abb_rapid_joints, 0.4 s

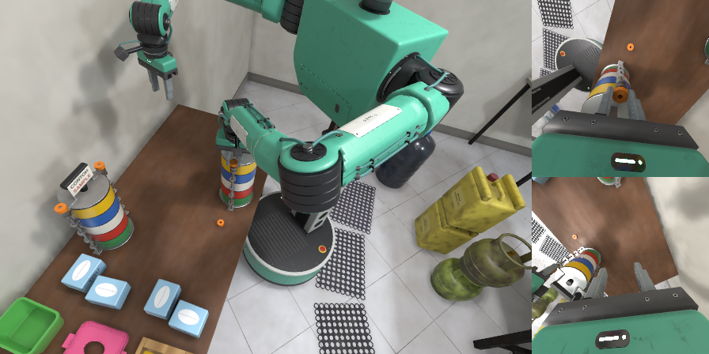R joints 96 57 -96 113 -88 87 34, 538 -284 1216, 1 1 -100, 35 -94 0, 50. L joints 90 9 -113 111 81 -69 -24, 412 -46 1060, 0 0 -100, 80 -61 0, 26. Torso joints 856. Base. Camera 730 461 1747, -43 -46 -78, -83 55 13
T_ROB_R: MoveAbsJ [96.3,57.3,-96.3,112.5,-87.6,87.1,34.2], vmax, fine, tool0;
T_ROB_R: g_MoveTo 50.4;
T_ROB_L: MoveAbsJ [89.7,8.9,-112.6,110.7,81.0,-69.2,-23.6], vmax, fine, tool0;
T_ROB_L: g_MoveTo 26.5;
Set_torso [856.0];
Set_base [0.0,0.0,0.0];

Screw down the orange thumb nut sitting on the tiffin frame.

T_ROB_R: MoveAbsJ [97.8,57.3,-97.3,112.5,-86.7,87.0,34.1], vmax, fine, tool0;
T_ROB_L: MoveAbsJ [92.4,7.9,-114.7,110.9,83.4,-66.5,-75.8], vmax, fine, tool0;
T_ROB_L: g_MoveTo 19.0;
Set_torso [850.1];
Set_base [-0.1,0.0,0.0];
